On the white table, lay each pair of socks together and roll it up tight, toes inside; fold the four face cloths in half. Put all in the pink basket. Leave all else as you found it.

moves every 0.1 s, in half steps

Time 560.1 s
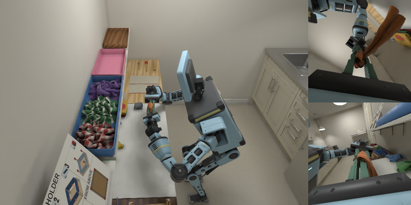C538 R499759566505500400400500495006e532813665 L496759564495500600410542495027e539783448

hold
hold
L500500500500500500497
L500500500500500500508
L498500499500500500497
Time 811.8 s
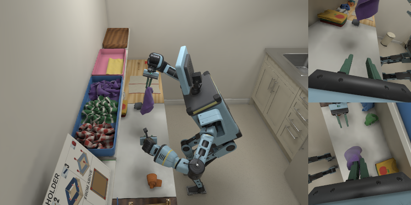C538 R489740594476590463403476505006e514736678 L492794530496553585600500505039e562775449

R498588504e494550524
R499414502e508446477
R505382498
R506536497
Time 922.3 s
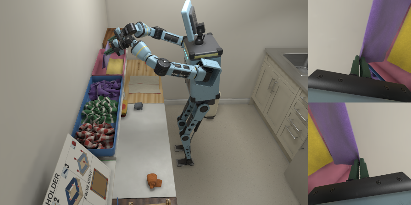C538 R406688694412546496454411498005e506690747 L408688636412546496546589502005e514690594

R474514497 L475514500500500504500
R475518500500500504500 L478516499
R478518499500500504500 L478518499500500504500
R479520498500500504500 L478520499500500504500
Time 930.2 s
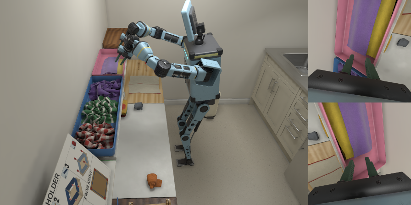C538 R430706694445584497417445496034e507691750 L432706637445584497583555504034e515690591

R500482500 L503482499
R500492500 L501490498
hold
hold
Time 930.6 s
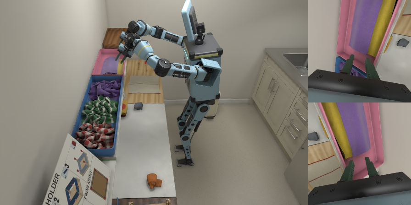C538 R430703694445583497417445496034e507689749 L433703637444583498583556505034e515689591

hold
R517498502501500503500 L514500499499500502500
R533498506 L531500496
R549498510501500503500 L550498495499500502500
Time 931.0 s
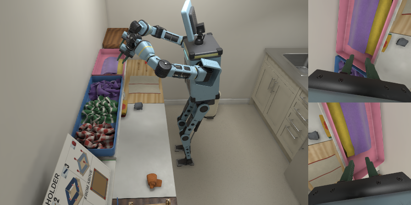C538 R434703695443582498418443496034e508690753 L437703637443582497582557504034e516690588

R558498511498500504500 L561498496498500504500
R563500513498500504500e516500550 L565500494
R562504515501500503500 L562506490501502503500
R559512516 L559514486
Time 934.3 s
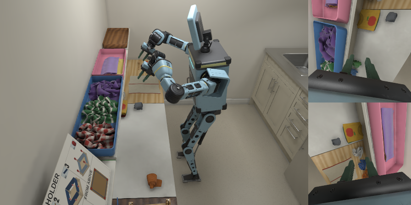C538 R473716670444583497418444496034e523698744 L477716593444583497583556504034e532698528

B495537501
B495538501
B495539500
B495540500
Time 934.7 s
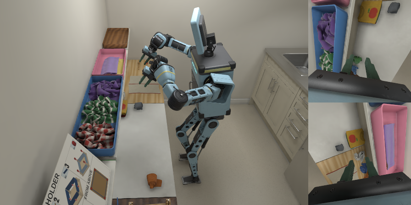C538 R477716653444583497418444496034e525698728 L480716576444583497583556504034e535698512

B495540500
B495539500
B495539500
B495539500
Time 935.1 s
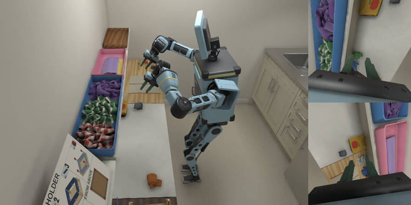C538 R480716636444583497418444496034e529698711 L483716559444583497583556504034e538698495

B495539500
B495538500
B495537500
B495536500
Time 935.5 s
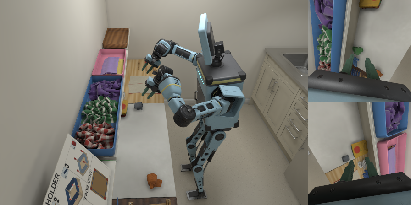C538 R483716620444583497418444496034e532698694 L487716542444583497583556504034e542698478

B495535500
B496533500
B496532500
B496530500
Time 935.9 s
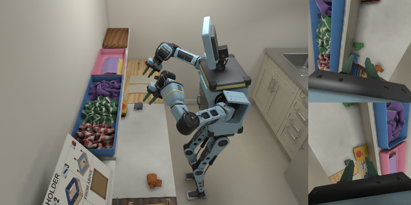C538 R486716605444583497418444496034e535698679 L489716528444583497583556504034e544698463

B496528500
B497525500
B497523500
B497521500
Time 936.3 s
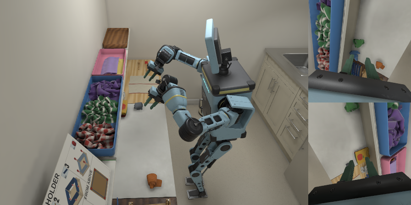C538 R488716595444583497418444496034e537698668 L491716517444583497583556504034e546698452

B497519501
B498516501
B498514500
B499511499
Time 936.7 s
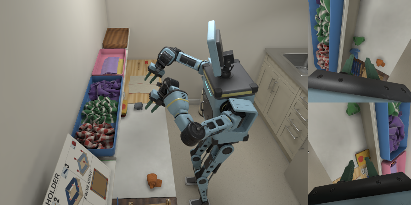C538 R489716588444583497418444495034e538698661 L493716510444583497582556504034e548698445

B499508500
B499505500
hold
hold
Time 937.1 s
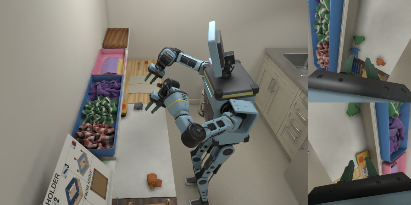C538 R489716586444583497418443496034e539698658 L493716509444583497582556504034e548698442

hold
hold
hold
hold
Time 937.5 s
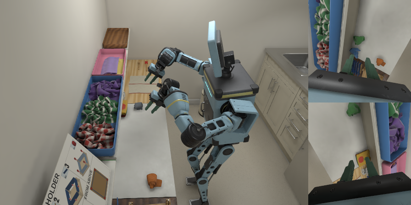C538 R489716586444583497418444496034e539698659 L493716509444583497583556504034e548698443

hold
hold
R500504500 L500504500
R497516501501500498500e489522499 L497516501501500498500e488522501
R496530500e477544497 L496530500499500497500e477544501
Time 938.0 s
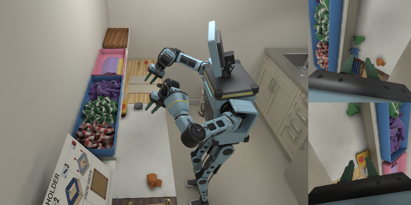C538 R489717586444583497418444496034e538700658 L493717509444583497583556504034e548700443

R494546499500500496500e466562495 L494544499499500497500e467562503
R496542500e466564495 L496542500501500498500e466564500
R500548500e468570496 L500548500e468570501
R503548499e471568496 L503548499e471568503
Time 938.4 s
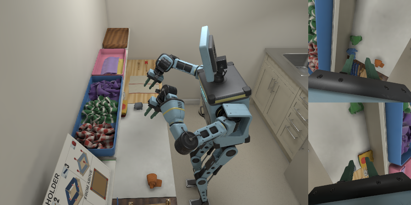C538 R488729586446584497416446496034e531715658 L492729509446584497584554504034e541714443

R502542501e475562496 L502544501499500502500e474562502
R502538501e478556495 L502538501e476556503
R502534501e479552493 L500534500e479550505
R500534500e480550494 L500534500e482550504
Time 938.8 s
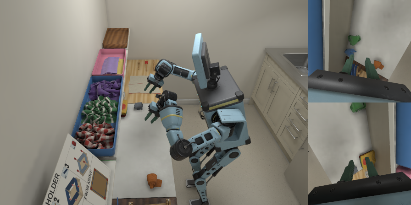C538 R489738586445584497416445496034e526728657 L492738509446584497584554504034e536727443

R501536498e483548493 L502534501e482548504
R503538499e483548493 L502536501e484550505
R500536500e485548494 L500536500499500502500e486548504
R500536500502500501500e488544496 L500536500e488544501
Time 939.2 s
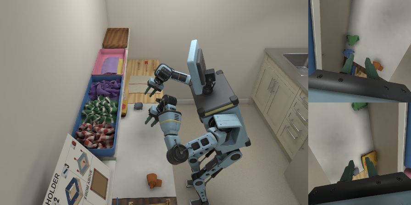C538 R489746586445584497416445496034e522739656 L492746509445584497584555504034e532738444

R500532500e491536500 L500532500e491536500
R502532501499500502500e493534501 L503532499e494532499
R502534501e495534502 L503534499e495532497
R500532500e495530502 L500532500e495530497
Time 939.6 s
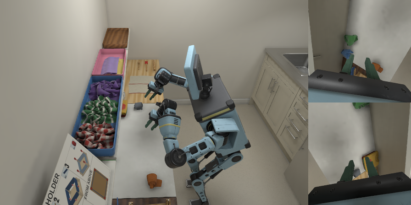C538 R489753586444583497417444496034e521746656 L493753509445583497583555504034e530746444

R500534500e495532502 L500534500e495532497
R500538500e495534502 L500538500499500502500e495536497
R500538500e495536502 L500538500e495536497
R502538501e495536502 L500538500e495536497
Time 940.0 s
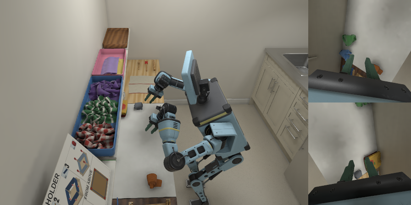C538 R489761586445583497417444496034e520754656 L493761509444583497583556503034e529753443

R502532501501500503500e494534499 L500532500e494534499
R500522500e495526497 L502524501502500501500e494528499
R501512498e496514498 L502512501e497514501
R500504500
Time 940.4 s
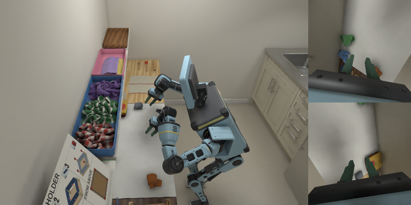C538 R489766586443582497418443495034e518759656 L493766509444583497583556504034e528759443

L500500500
hold
hold
hold
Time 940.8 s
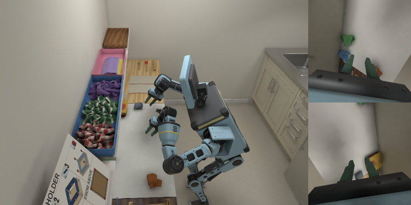C538 R489766586443582497418443495034e519759656 L493766509444583497583556504034e528758443

R495514493e503496504 L491514495e507494490
R487530486e503492506 L482528491e516494479
R479544480e505490507 L472540485499500502500e521492468
R474552477498500499500e503486504 L464550483e527490467
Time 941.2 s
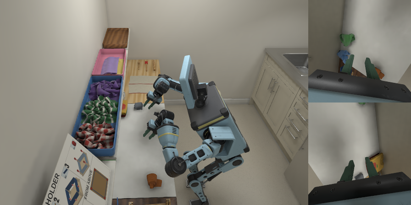C538 R486773583444583498418444495034e519758657 L488773507443582496582557504034e531757439

R472556476e499492497 L462554482501500503500e525496470
R473558474e493508487 L462554482
R474556472498502499500 L460554481501500503500
R470554471 L459552480501500503500
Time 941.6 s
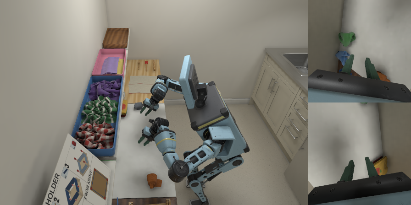C538 R480785577444583497417444497034e518759654 L480784503442581497581558504034e535760434

R468552467497500501500 L456548481500500504500
R468550462495500504500 L454544480502500505500
R468548462495500504500 L452542479501500507500
R467546460495500504500 L451540478499500506500
